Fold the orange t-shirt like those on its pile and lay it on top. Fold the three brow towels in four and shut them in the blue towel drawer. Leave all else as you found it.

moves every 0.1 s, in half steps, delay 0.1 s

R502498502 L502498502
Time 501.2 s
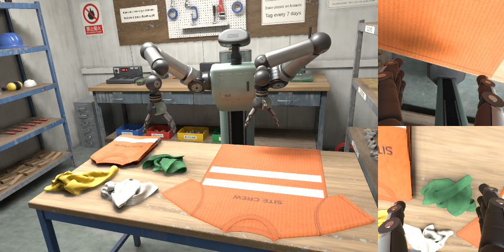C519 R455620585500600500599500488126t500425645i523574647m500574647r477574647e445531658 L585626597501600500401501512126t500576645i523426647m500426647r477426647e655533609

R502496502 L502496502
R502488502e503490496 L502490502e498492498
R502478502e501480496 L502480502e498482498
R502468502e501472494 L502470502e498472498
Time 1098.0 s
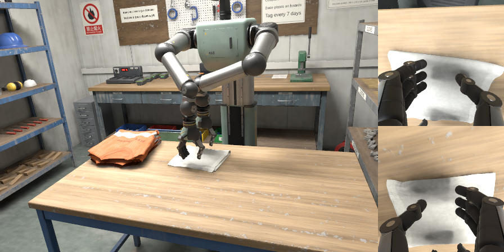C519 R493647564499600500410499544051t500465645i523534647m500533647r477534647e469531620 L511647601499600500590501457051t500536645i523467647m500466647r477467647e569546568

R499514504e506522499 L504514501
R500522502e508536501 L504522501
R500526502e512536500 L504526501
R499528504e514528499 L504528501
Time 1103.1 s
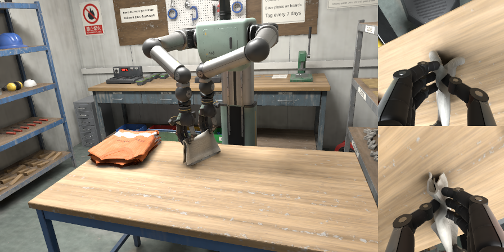C519 R489631573501600500435501576007t500489642i523510645m500514646r477511645e454524627 L519631602500600500566500425007t500509642i523489645m500485646r477490645e571530563

R490482557500534500500 L531482510500534500500
R492484557500534500500i500498500m500493498 L527484509500534500500
R494488558502534498500t500507497i500497500m500492498r500497499 L525486509498534502500
R496490554502534498500t500508497 L521490506498534502500
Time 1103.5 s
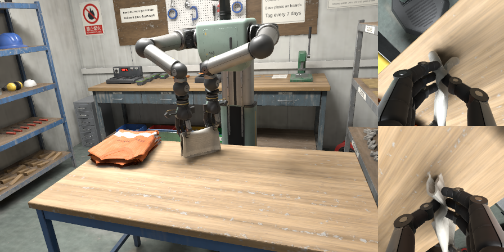C519 R487627585501600500456501590007t500490643i523510645m500515647r477510645e444524634 L525628604499600500544500410007t500509642i523489645m500485646r477490645e575527562

R499494553502534500500 L516494503500534500500
R504498547500532500500i500497499 L510498502500532500500
R508500548500530498500m500491497r500496499 L508500501500530500500e502488498
R508500548500530498500t500508497 L506500499500530500500e502488498
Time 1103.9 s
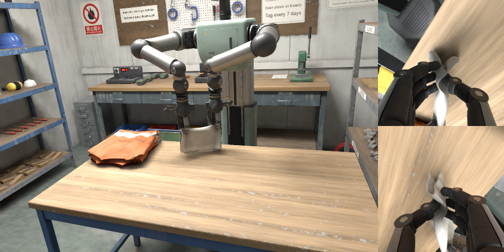C519 R487627596502600500480501598007t500490643i523508645m500515647r477509645e437525641 L528627604498600500521500402007t500509642i523489645m500485646r477490645e578525561

R509500550500530500500 L504500499500530502500
R509500550500530500500 L506500499500530502500
R509500550500530498500t500509496i500497499 L507500497500530502500
R509502548500530498500m500490497e489496514 L505502497500530500500
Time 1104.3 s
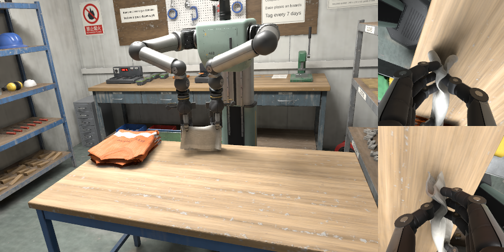C519 R489627607502600499502501600007t500490643i523508645m500515647r477508645e433528645 L529627604498600500498500400007t500509642i523489645m500485646r477490645e579524560

R508504546502530500500e493484507 L502502498500530500500
R507502540500530498500r500497499e492492511 L502502498500530502500
R506502536500530498500e489502514 L505502497500528502500m500507498
R505500529500530500500 L502500498500530500500
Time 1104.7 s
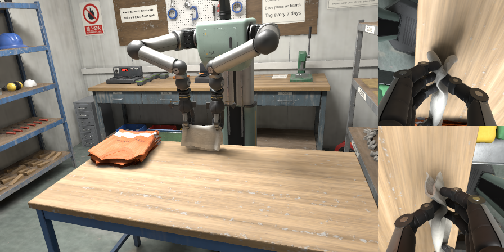C519 R490628616503600499525500597006t500491643i523507645m500514647r477508645e430526649 L529628603497600501475500403007t500509642i523489645m500485646r477490645e580523560

R504500521500528500500 L502500500500528500500t500494498
R504498513 L502500500500518502500
R503498505500506500500 Lm500507498
L502498502500500500500i500503500
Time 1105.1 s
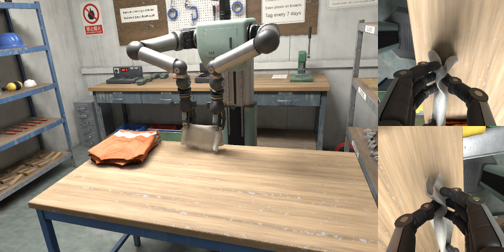C519 R491628620503600498540500592006t500491643i523507645m500514647r477508645e429527651 L529628603497600501460500408006t500509642i523489645m500485647r477490645e581522560

L502498502r500502500
Li500504499m500508497
Lr500503500
R502500502 Lt500493498r500503499
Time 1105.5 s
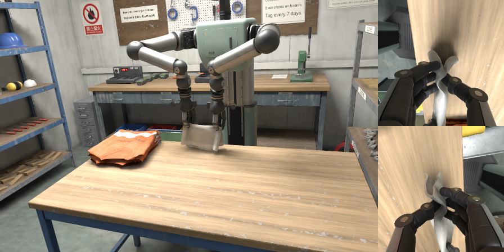C519 R491628619503600499540500592006t500491643i523507645m500514647r477508645e429527650 L529628603497600501460500408006t500509642i523490645m500485647r477490645e581522560

Li500504499
hold
Lt500493497m500509497r500503499
Li500505498
hold
hold
Lt500492497
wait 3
Lr500504499
R500500500502500498500 L502498500502500498500m500510497
R500502498509500496500 L500500498509500496500
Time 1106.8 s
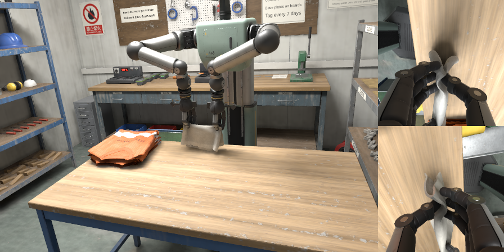C519 R491628619503600499540500592006t500491643i523507645m500514647r477508645e429528650 L529628603497600501460500408006t500509643i523490646m500485647r477491646e581522560

R499502496518500493500 L499502496518502493500
R497504493520500491500 L499504494522502492500
R497506491522500490500 L497506491522500492500
R497508491522498490500e516492479 L497508491522500492500i500505498
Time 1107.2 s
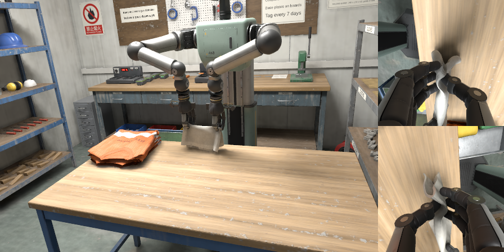C519 R490629619508599509540489591006t500491643i523507645m500515647r477508645e430528649 L529629602501599512460512409006t500509643i523490646m500485648r477491646e583523559

R497508491520498491500e521482471 L497508491520500489500
R496508489520500491500e523492472 L496508489520502489500
R494510489520500491500 L496510487520502491500
R493516484516500493500t500508497 L495516483515500495500
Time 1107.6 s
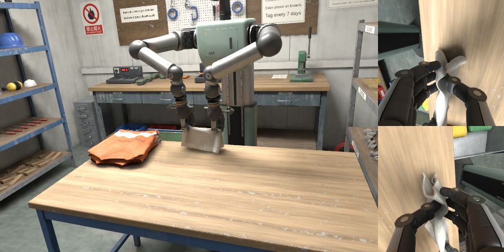C519 R490631616515596525537471588006t500491643i523507645m500515648r477508645e434526644 L528631600509596528461529413006t500508643i523490646m500485648r477491646e582526560

R491520480511500496500 L491520480511500496500
R489522474511500498500 L489522474511500496500
R487524473511500496500i500497499 L489524474509500496500
R488522475509500496500m500489496 L490522476509500496500
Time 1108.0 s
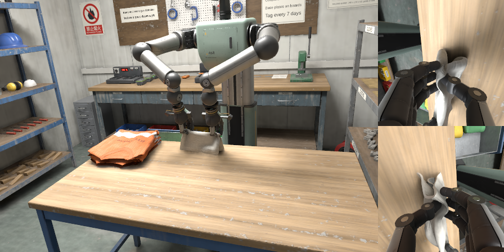C519 R488635612519592535536461585006t500492643i523508645m500515648r477508646e439529639 L526635595513592538462540416005t500508643i523490646m500485648r477491646e579529561

R491516482507500497500 L493516482509500496500
R497506491504498499500 L497508491
R500500500
hold
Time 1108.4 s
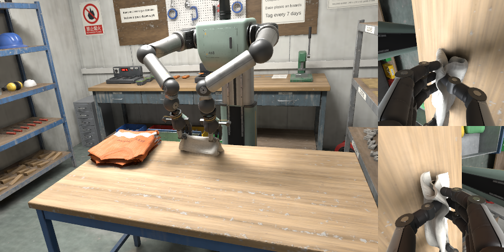C519 R486639607521589540534455582006t500492642i523508645m500515648r477509646e445532634 L524639591515589543464546419005t500508643i523490646m500485648r477491646e575532562

hold
hold
R495502493 L496502491
R493504482 L491504480
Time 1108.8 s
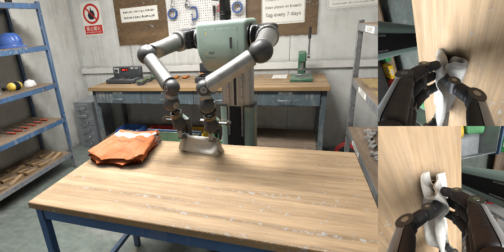C519 R486639608520589540534455583006t500492642i523508645m500515648r477509646e445532634 L524639591515589543464545419005t500508643i523490646m500485648r477491646e575532562

R490508476 L491508474
R487510469 L489510472498500502500
R486510467498500502500 L488510467
R486510467 L486510465
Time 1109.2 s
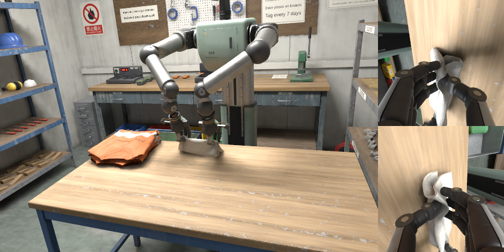C519 R483641602521589540534455582006t500492642i523508645m500515648r477509646e449533631 L522641585515589542463545418005t500508643i523490646m500485648r477491646e572532564

R486512467 L486510467
R485512469498502500500 L487512469
R489512474 L489514474498500502500
R490514478498500502500 L490514476
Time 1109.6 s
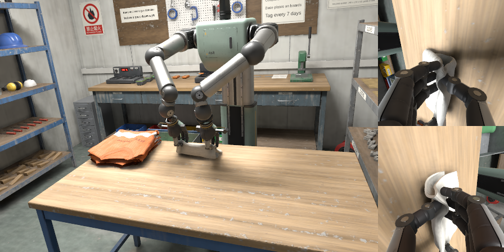C519 R480643594521590539534456583006t500492643i523508645m500515648r477509646e456535627 L519643578515590542463544418005t500508643i523490646m500485648r477491646e566534566

R490516478 L490516476498500502500
R490518478498500502500 L490518478498500502500
R490520478 L490518478
R489518480498500502500 L491518480498500500500
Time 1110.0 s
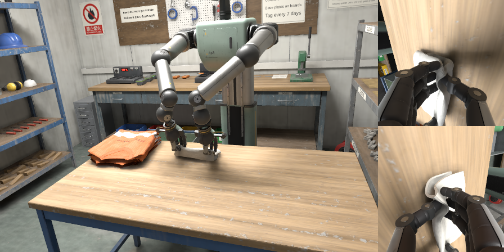C519 R478647588520590538535457583006t500492643i523508645m500515648r477509646e465539624 L516647572514590541463543418005t500508643i523490646m500485648r477491646e562537569

R491518482 L493518481496500501500
R494514487498500502500 L495514485
R496510491 L496510487
R495506495498500502500 L495508493498500500500
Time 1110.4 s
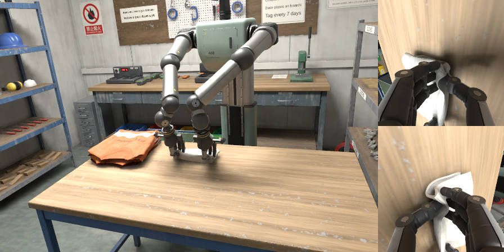C519 R476652583519591537535458584006t500492643i523508645m500515648r477509646e476546622 L514651567513591539463541417005t500508643i523490646m500485648r477491646e557540572

R498502500
hold
R501498506
hold
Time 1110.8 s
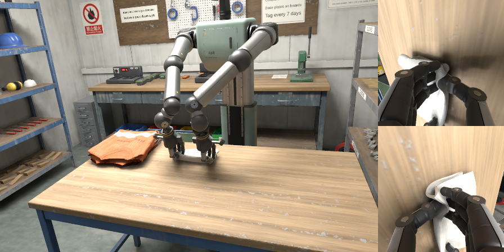C519 R475653582519591536535459584006t500492643i523508645m500515648r477509646e479548621 L513652566514591539463541417006t500508643i523490646m500485648r477491646e554542574

hold
hold
R501496508
hold
R501496508
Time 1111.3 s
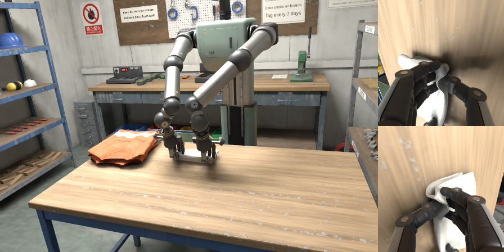C519 R475653582519591536535459584006t500492643i523508645m500515648r477509646e478547622 L513652565514591539463541417006t500508643i523490646m500485648r477491646e554541574

hold
hold
hold
R501498504496502501500t500507497 L502500500496500501500t500493497
R500498502491502503500t500502499i500500499m500492497r500499500 L502500498493500505500t500498499i500502499m500507497r500501499
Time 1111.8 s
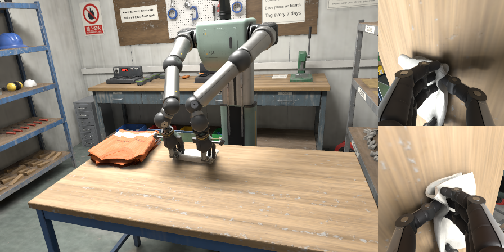C519 R475653582519591536535459584006t500492643i523508645m500515648r477509646e478547622 L513652566514591539463541417006t500508643i523490646m500485648r477491646e554541574

R497496504491500504500t500494502i500505501m500498499r500505501 L500498498491500504500t500505501i500497500m500502498r500496500
R498496502491500504500t500494502r500504501 L500498498491500504500t500506502i500497501m500502499r500496501
R498496500491500504500t500491502i500508502m500501499r500508501 L500498498491500503500t500509502i500493501m500498499r500492501
R498496500491500503500t500494501i500504500m500499498r500503500 L499498496491498503500i500496501m500499499r500496500
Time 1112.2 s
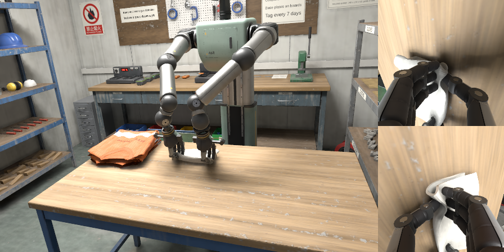C519 R474653582517594531536465586010t500488644i523511646m500515648r477512646e469544623 L513653565511594533461535415009t500512644i523488646m500485647r477488646e559540571

R500496500491500503500t500492501i500505500m500502498r500505500 L499498496491500504500t500509500i500495500m500496499r500495500
R500496498491500504500t500497500i500501500m500500499r500501500 L500498498491500504500t500503500i500499500m500498500r500499500
R500496498491500504500t500497500i500504500m500504500r500504500 L500496498491500504500t500503500i500496500m500495500r500496500
R498498498491500503500t500500499i500502500m500503501r500502500 L498498498491500504500i500497500
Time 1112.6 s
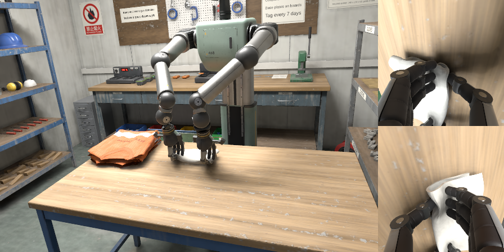C519 R474653580514596525537472588018t500480645i523516646m500516646r477517647e462542626 L512653563508596527461528412020t500520645i523483646m500482646r477483646e562538569

R498498498491502503500t500496500i500505500m500506501r500505500 L499498496491500504500t500504500i500494500m500493500r500494500
R498498498491502504500t500499500i500501500m500502500r500501500 L499498496491498504500t500501500i500498500m500496500r500498500
R497496493491500504500t500496500i500504500m500504500r500504500 L497496491491498504500t500504500i500496500m500494500r500496500
R494496489489500504500t500499500i500501500m500501500r500501500 L494496487489500504500t500502500i500498500m500499500r500498500
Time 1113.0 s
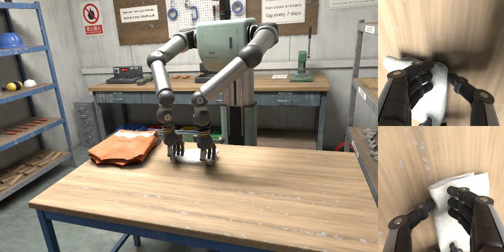C519 R473653579512598518539479590024t500478645i523520647m500520647r477520647e457540628 L512653562505598521461521411028t500523645i523479647m500476646r477479647e565537567

R495496485489500504500t500495500i500505500m500504500r500505500 L493496484489500504500t500505500i500495500m500497500r500495500
R494496487489500504500t500499500i500501500m500501500r500501500 L493496484489500504500t500502500i500498500m500501500r500499500
R493494484489500504500t500496500i500504500m500504500r500504500 L495496485489500504500t500505500i500496500m500498500r500496500
R493494484489502506500t500499500i500501500m500501500r500501500 L495496485489500504500t500502500i500499500m500501500r500499500
